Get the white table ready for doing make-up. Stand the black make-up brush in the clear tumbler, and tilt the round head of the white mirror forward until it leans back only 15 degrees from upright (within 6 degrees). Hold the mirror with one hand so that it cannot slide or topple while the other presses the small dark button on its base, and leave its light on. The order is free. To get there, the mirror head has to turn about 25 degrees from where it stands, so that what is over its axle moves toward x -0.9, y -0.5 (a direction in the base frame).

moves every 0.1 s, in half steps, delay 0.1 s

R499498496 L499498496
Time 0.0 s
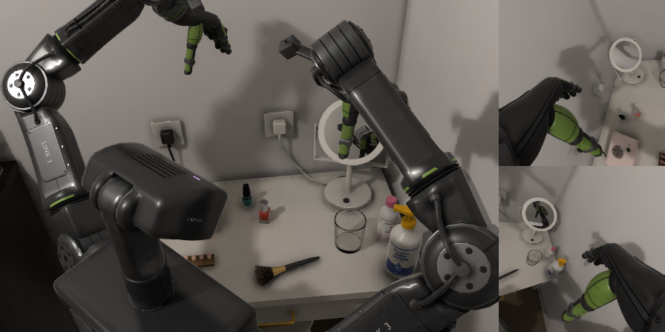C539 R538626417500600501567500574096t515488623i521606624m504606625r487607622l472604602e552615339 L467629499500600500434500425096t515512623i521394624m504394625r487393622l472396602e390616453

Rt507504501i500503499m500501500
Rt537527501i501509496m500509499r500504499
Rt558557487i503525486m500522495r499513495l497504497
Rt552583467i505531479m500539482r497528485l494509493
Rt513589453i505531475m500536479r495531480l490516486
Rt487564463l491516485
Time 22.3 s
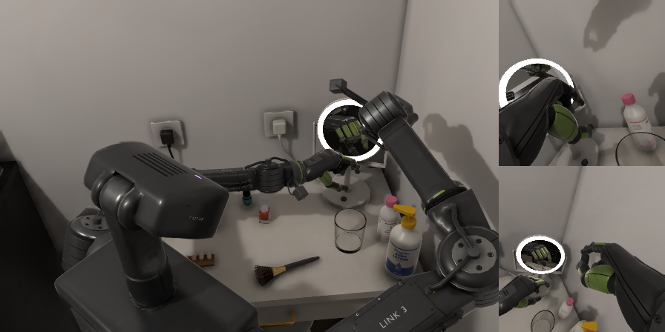C539 R557660466490591540566476571000t533578594i529610621m505540564r490537558l478537555e564639356 L548717491569572512436567463023t515480625i515426625m506457574r490460566l479461560e424700475

L451510453544548514500
L442520448547546516500
L435526443547546516500
L433528439546548514500
L430528437546548514500
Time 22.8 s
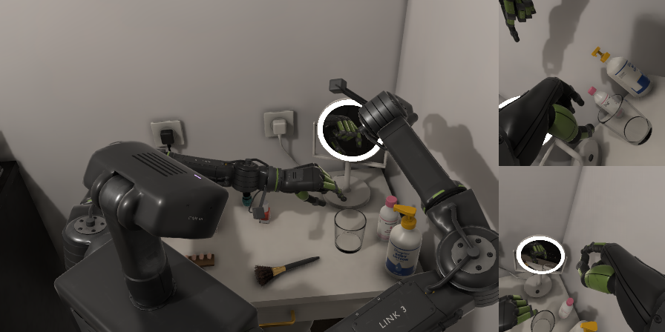C539 R557660466490591540566476571000t533578594i529610621m505540564r490537558l478537555e564639356 L533722477565575515424560524023t515480625i515426625m506457574r490460566l479461560e411684480

L430530437545546516500
L430530437547546516500
L430530437547546516500
L432530437545546516500
L437528442542542514500
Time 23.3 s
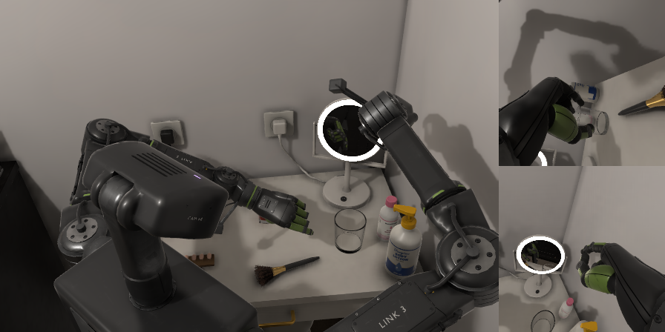C539 R557660466490591540566476571000t533578594i529610621m505540564r490537558l478537555e564639356 L513731461562576520441529575023t515480625i515426625m506457574r490460566l479461560e404668480

L444528447538538513500
L456536460530530510500
L470548472521520507500
L486548484511510505500
L495538493
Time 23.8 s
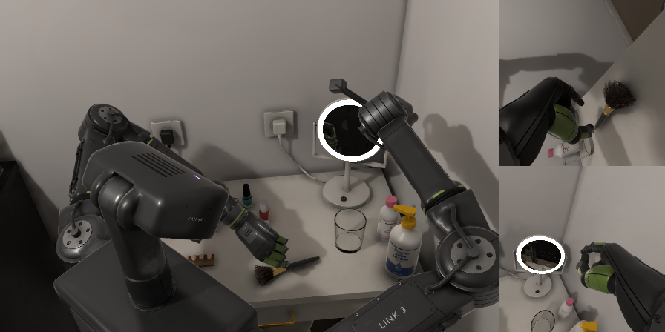C539 R557660466490591540566476571000t533578594i529610621m505540564r490537558l478537555e564639356 L501741451562575524463501593023t515480625i515426625m506457574r490460566l479461560e406658480

L500522498
hold
hold
hold
hold
hold
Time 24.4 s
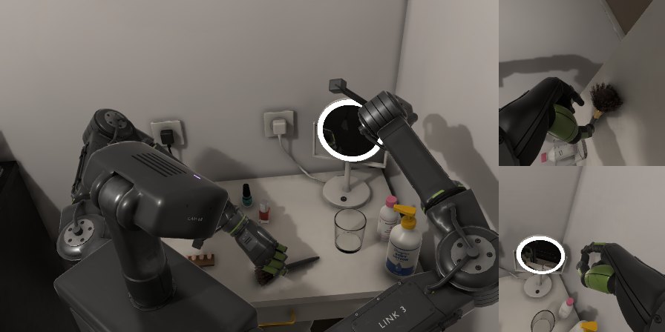C539 R557660466490591540566476571000t533578594i529610621m505540564r490537558l478537555e564639356 L501746450562575524463500593023t515480625i515426625m506457574r490460566l479461560e407662480

L500498500
L500500500
hold
L500500498
hold
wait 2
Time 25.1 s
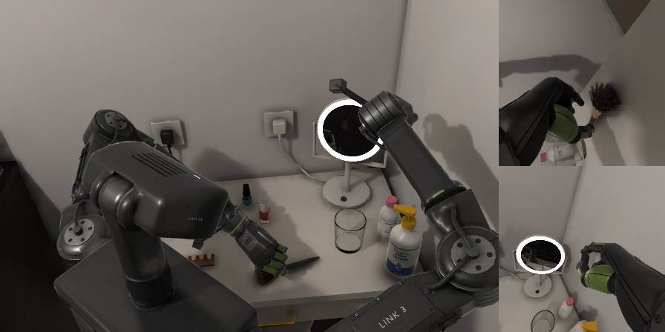C539 R557660466490591540566476571000t533578594i529610621m505540564r490537558l478537555e564639356 L501746451562575524463500593023t515480625i515426625m506457574r490460566l479461560e407663480

L500502500
L500508500
L500510500
L498508498
L498508498
L498508500
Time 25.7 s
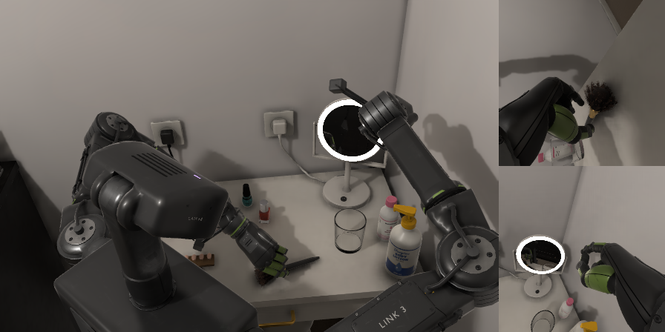C539 R557660466490591540566476571000t533578594i529610621m505540564r490537558l478537555e564639356 L501748451562575524463500593023t515480625i515426625m506457574r490460566l479461560e407665480

L500508500
L500508498
L500508498502502500500
L500508498
L500508498
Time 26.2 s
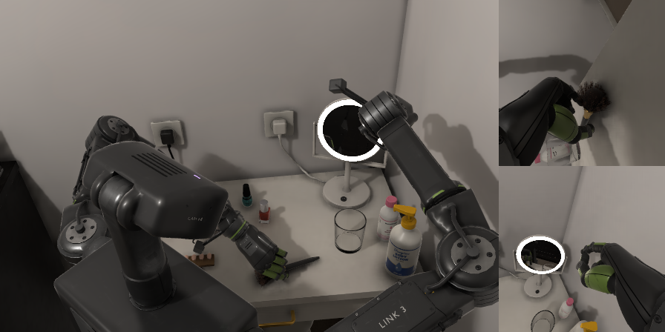C539 R557660466490591540566476571000t533578594i529610621m505540564r490537558l478537555e564639356 L501751451562575524464500593023t515480625i515426625m506457574r490460566l479461560e407667481

L500508498
L500508498
L500508498
L500498498
Lt502500500
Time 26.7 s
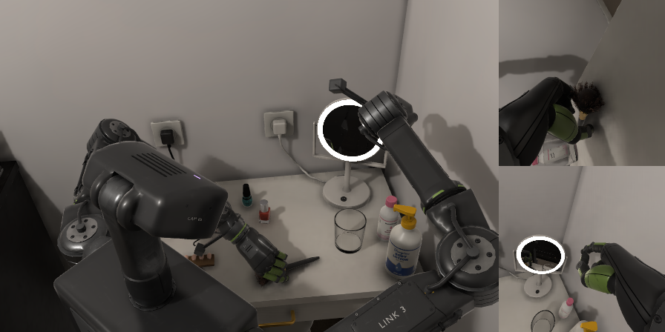C539 R557660466490591540566476571000t533578594i529610621m505540564r490537558l478537555e564639356 L501753451562575524464500593023t514480625i515427625m506457574r490460566l479461560e408669481

hold
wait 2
Li500501500
L498498498t501495500i500504500
L498494498
L500492498498500498500t501495500i500505500
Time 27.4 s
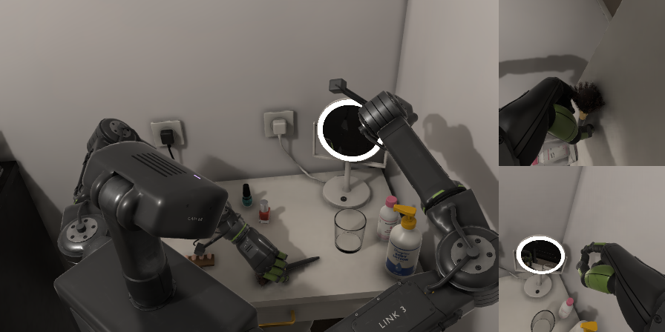C539 R557660466490591540566476571000t533578594i529610621m505540564r490537558l478537555e564639356 L501753451562575524464500593022t514479625i515427625m506457574r490460566l479461560e408669481

L500494498t500495500i500504500
Lt500496500i500505500
Lt500495500i500505500
Lt500495500i500505500
Li500505500
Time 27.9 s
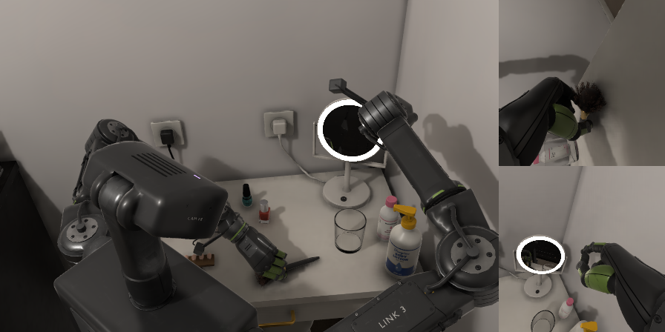C539 R557660466490591540566476571000t533578594i529610621m505540564r490537558l478537555e564639356 L501752451562575523464501593011t515471625i515434625m506457574r490460566l479461560e407669481

Lt500495500i500505500
Lt500495500i501505500
L500496498t500495500i501505500
L500482498t500495498i501506498r500500499
L500468498t501489496i502512496m500500497r500500497l500500498
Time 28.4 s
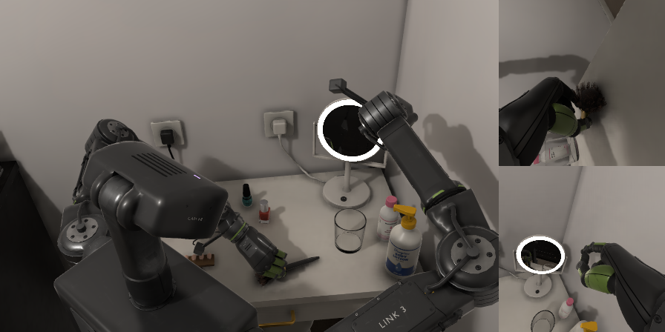C539 R557660466490591540566476571000t533578594i529610621m505540564r490537558l478537555e564639356 L501752451563574523464501593004t515467625i516439626m506457574r490460566l479461560e407669481

L500456498t502483493i503517493l500500497
L500450498m500500497r500500497l501500497
L500464498t501483494i502517494m500500497r500500497l501499497
Lm500500497r500500497
Lt502483494m500500497r500500497l500500498
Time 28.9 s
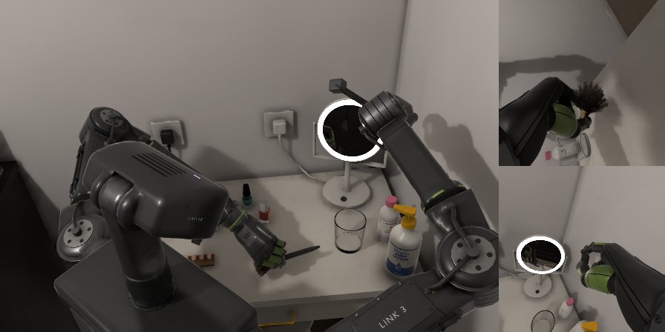C539 R557660466490591540566476571000t533578594i529610621m505540564r490537558l478537555e564639356 L501742451563574523464501593002t515466624i517441625m506456571r490460562l479461556e406660480

Lm500500497r500500497l500500498
L500496498500498500500
L505480509497494505500m500500497r500499497l500499498
L516460524490490512500
L526440539482486519500m500500497l500499498
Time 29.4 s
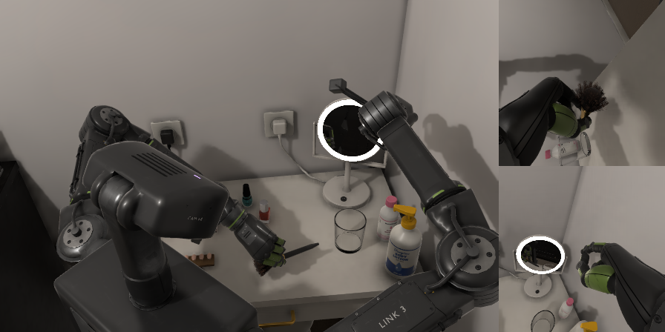C539 R557660466490591540566476571000t533578594i529610621m505540564r490537558l478537555e564639356 L501741452561576524462501593002t515466624i516440625m507456566r490460559l479460553e406658480

L532424552477482525500
L537412559476478528500m500499498r500499499l500499499e537428478
L539406561474476528500e534452483
L540410557474476530500e539472488
L543416548472476530500r499498499e551486493
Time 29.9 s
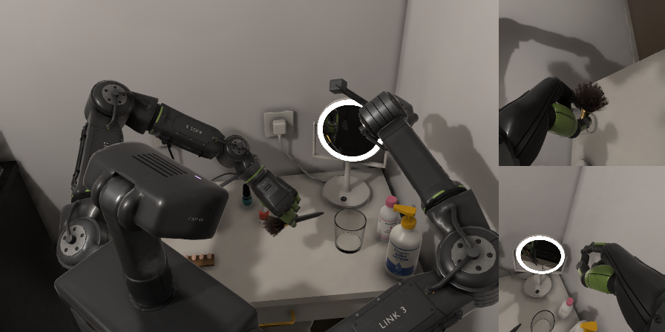C539 R557660466490591540566476571000t533578594i529610621m505540564r490537558l478537555e564639356 L509721467539591515445510583003t515466624i516440625m507455563r490459556l478459551e415641475

L549430531472476530500e564496493
L556440512472476530500e574502491
L563454491474476530500e581510488
L567464476474476530500e587516486
L568474464474476528500e586520482
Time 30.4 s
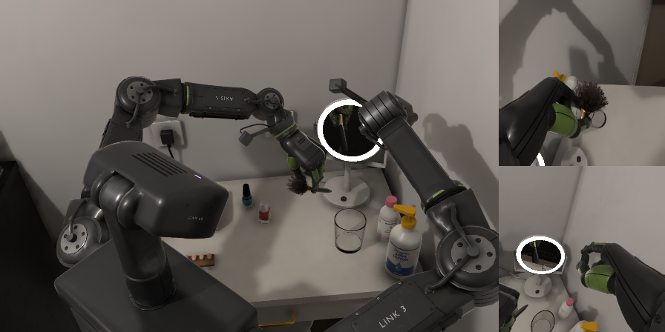C539 R557660466490591540566476571000t533578594i529610621m505540564r490537558l478537555e564639356 L523703473510599495425511566003t515466624i516440625m507455563r490457556l478458551e432640473

L567480458475478526500e585520474
L557486462479480523500
L548488467482484519500
L531504477490488512500e545528488
L518520485493494507500e524536497
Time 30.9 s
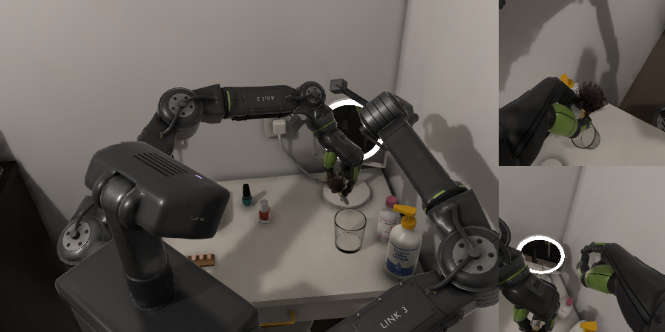C539 R557660466490591540566476571000t533578594i529610621m505540564r490537558l478537555e564639356 L539698463489596474413503548003t515466624i516440625m507455563r490457556l478458551e454644466

L505516495e514528502
hold
hold
hold
L498498498
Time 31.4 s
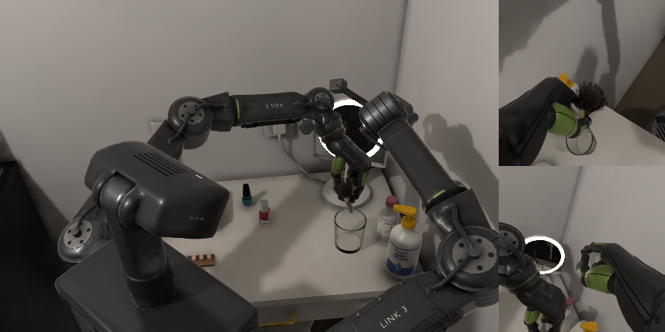C539 R557660466490591540566476571000t533578594i529610621m505540564r490537558l478537555e564639356 L541702461487595470411502546003t515466624i516440625m507455563r490457556l478458551e456649466

hold
hold
L496500499
hold
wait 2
L498514500
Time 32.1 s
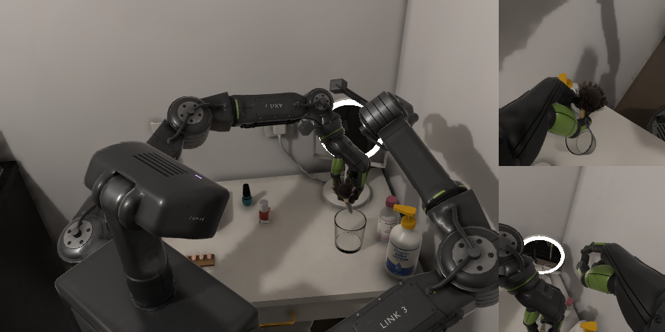C539 R557660466490591540566476571000t533578594i529610621m505540564r490537558l478537555e564639356 L541702461487595470411502546003t515466624i516440625m507455563r490457556l478458551e456649466

L499532504
L501548508
L503556510
L506558511
L506556515
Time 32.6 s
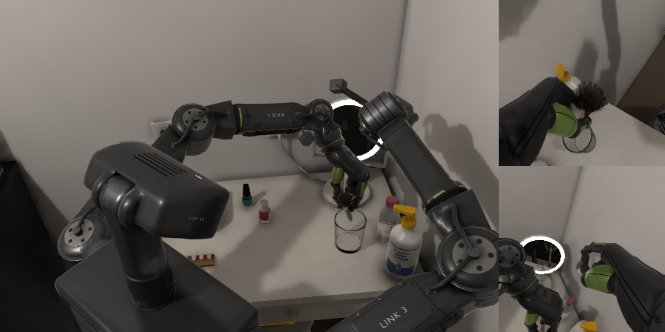C539 R557660466490591540566476571000t533578594i529610621m505540564r490537558l478537555e564639356 L542712462487595470411502546003t515466624i516440625m507455563r490457556l478458551e458655467

L506550513
L506542511
L503530508
L501520504
L500508502502498500500
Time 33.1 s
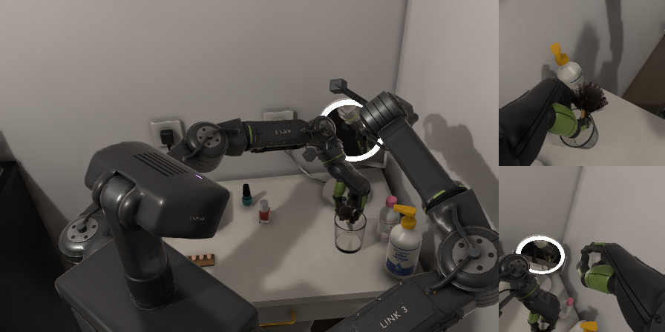C539 R557660466490591540566476571000t533578594i529610621m505540564r490537558l478537555e564639356 L544725466487595470411502546003t515466624i516440625m507455563r490457556l478458551e463665465

hold
hold
hold
hold
Lt503484495
hold
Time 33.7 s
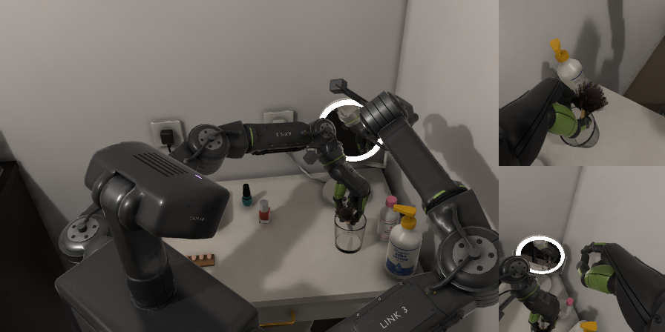C539 R557660466490591540566476571000t533578594i529610621m505540564r490537558l478537555e564639356 L544726467487595471411502545003t515466624i516440625m507455563r490457556l478458551e463666465

L495496497
hold
L498496498
hold
hold
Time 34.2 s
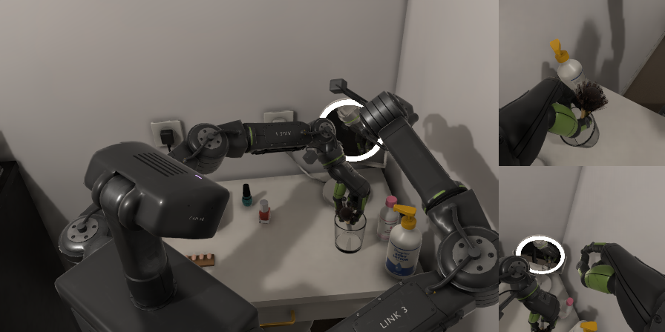C539 R557660466490591540566476571000t533578594i529610621m505540564r490537558l478537555e564639356 L544726467487595471411502545003t516466624i516441625m507455563r490457556l478458551e463666465

Lt501491497i502509497
Lt499500500i500501500
Lt500502500i500498500
Lt500504500i499496500
Lt500510500i499490500m500500502r500501502l500501501
Lt500512500i500488500m500500504r501503503l500500503
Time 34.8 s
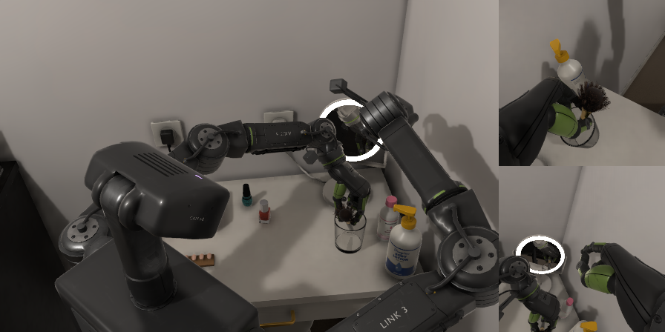C539 R557660466490591540566476571000t533578594i529610621m505540564r490537558l478537555e564639356 L544726466487595471411502545007t516468624i516438626m507455563r490457556l478458551e463666465

Lt500508500i500491500m500501504r500502506l500501503
Lt499503500i500496500m500501507r500501504l501502506
Lm500501507r500500503l501501503
Lr500500502l500500503
Li500501500m500500503r500500502l500500502
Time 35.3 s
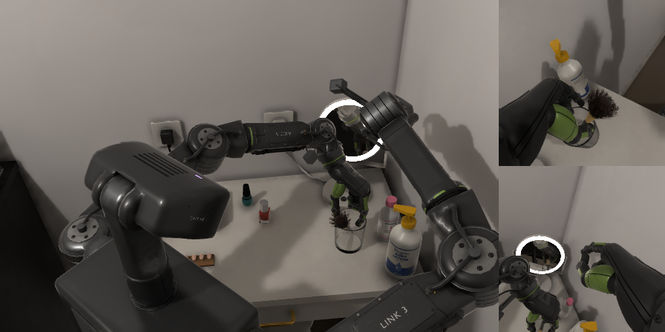C539 R557660466490591540566476571000t533578594i529610621m505540564r490537558l478537555e564639356 L544726466487595471411502545022t515479625i515427626m507457571r490460562l478461557e463666465

Lr500500502
Lr500500502
Lr500500502l501500501
L498488500r500500502
L499472504
L499450510
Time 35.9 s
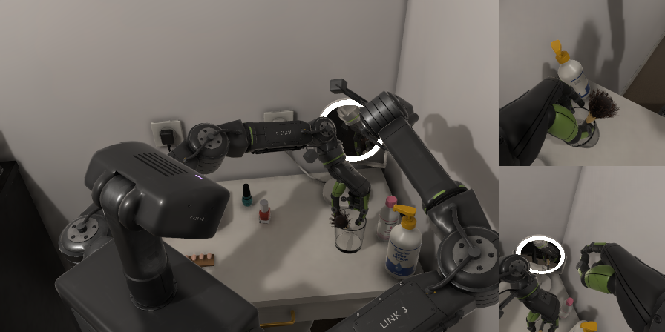C539 R557660466490591540566476571000t533578594i529610621m505540564r490537558l478537555e564639356 L544725467487595471411502545021t515478625i515428626m507457574r490460565l479460559e463665465

L494430515
L479416519500496500500
L456412520502492500500
L440412521502490500500
L436416519502490502500
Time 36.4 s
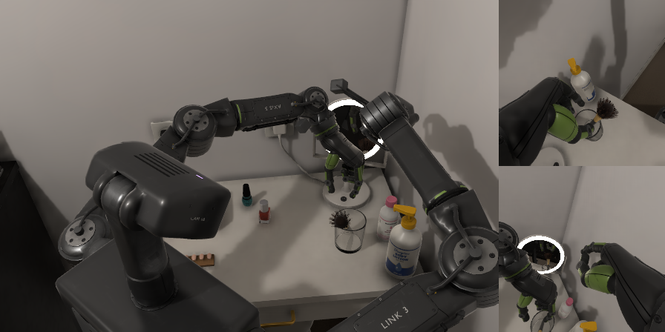C539 R557660466490591540566476571000t533578594i529610621m505540564r490537558l478537555e564639356 L539705472488595471409502542021t515478625i515428626m507457574r490460566l479460559e457655467

L444424518502492502500e447444508
L454434515502492500500
L461444510500494500500
L467456507500496502500
L479472505
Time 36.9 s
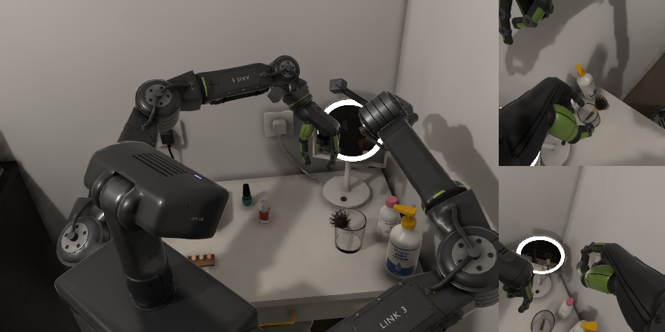C539 R557660466490591540566476571000t533578594i529610621m505540564r490537558l478537555e564639356 L526687476490595472406501535021t515478625i515428626m507457574r490460566l479460559e441640470

L490486503500498500500
L498496498
hold
hold
hold
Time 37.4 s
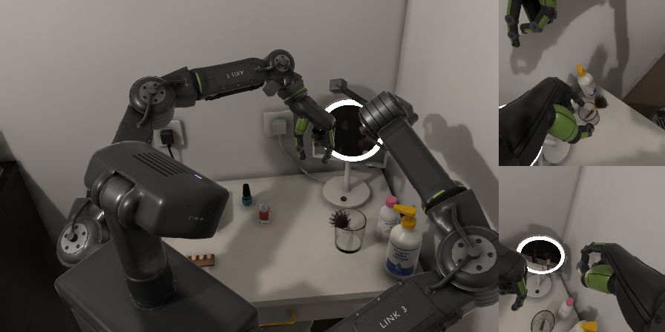C539 R557660466490591540566476571000t533578594i529610621m505540564r490537558l478537555e564639356 L524684477490595472406500534021t515478625i515428626m507457574r490460566l479460559e438638470

hold
hold
hold
hold
hold
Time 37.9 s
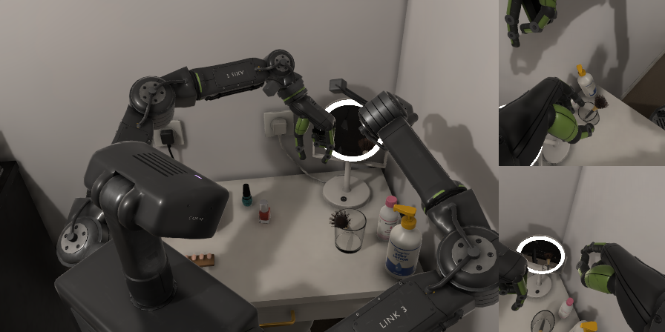C539 R557660466490591540566476571000t533578594i529610621m505540564r490537558l478537555e564639356 L524684477490595472406500534021t515478625i515428626m507457574r490460566l479460559e439638470

done
